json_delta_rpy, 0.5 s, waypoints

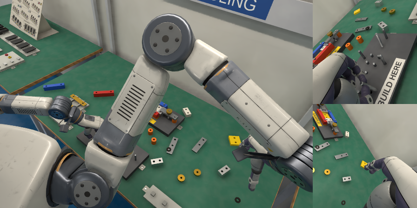R 193 -595 325, 0 0 -100, 100 0 0, 96, tips 15 -12 123, 23 106 124, 6 106 125, -10 40 66, -21 39 60. L 387 -84 55, -13 -15 -98, -34 94 -10, 0, tips 18 -36 106, 19 -55 108, 7 -44 63, -10 -43 56, -22 -42 51. Base. Camera -131 -368 832, 71 6 -70, 13 -99 4

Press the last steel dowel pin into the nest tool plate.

{"right": {"position": {"x": 0.5, "y": -0.2, "z": 0.1}, "thumb": {"thumb_x": -0.2, "thumb_y": 0.3, "thumb_z": 0.1}, "index": {"index_x": -0.1, "index_y": 0.1, "index_z": 0.0}, "middle": {"middle_x": 0.1, "middle_y": 0.0, "middle_z": 0.0}, "ring": {"ring_x": 0.0, "ring_y": 0.1, "ring_z": 0.7}, "little": {"little_x": 0.3, "little_y": 0.0, "little_z": 0.3}}, "left": {"position": {"x": 0.0, "y": 0.0, "z": -6.0}, "rotation": {"roll": 0.5, "pitch": -0.8, "yaw": 0.0}, "thumb": {"thumb_x": 0.6, "thumb_y": -4.4, "thumb_z": -1.9}, "index": {"index_x": 0.6, "index_y": 4.7, "index_z": -2.3}, "middle": {"middle_x": 0.0, "middle_y": -0.1, "middle_z": 0.0}, "ring": {"ring_x": -0.1, "ring_y": -0.2, "ring_z": -0.1}, "little": {"little_x": 0.4, "little_y": 0.0, "little_z": -0.1}}, "base": {"forward": 0.1, "left": 0.0, "turn_left": 0.0}}
